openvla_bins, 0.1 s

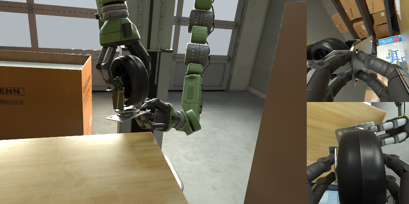R -65 -54 575, 15 95 26, 81 -27 52, 60, tips 18 -40 146, 18 36 146, -18 37 146, -18 -46 147. L -39 28 652, -68 -19 -71, -16 98 -11, 0, tips 18 4 145, 18 -9 146, -18 -9 146, -18 5 145. Camera 1183, 8 -93 -37

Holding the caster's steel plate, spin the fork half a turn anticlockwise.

129 127 129 126 115 125 92 128 128 128 128 128 128 128 128 128 128 128 128 128 128 128 128 128 128 0 128 128 128 128 128 128 128 128 128 128 128 128
